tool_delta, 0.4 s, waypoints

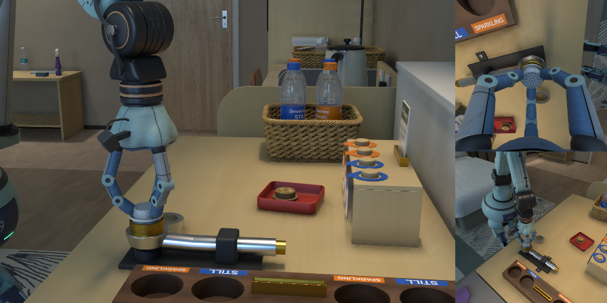R -121 289 805, 1 100 0, -62 1 79, 30, tips 0 -23 146, 22 12 146, -18 11 146. Base. Camera 1179, 0 25 97, 100 1 0

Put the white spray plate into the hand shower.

R500500507500500500484t500517492i478488489m521488488 B500500500
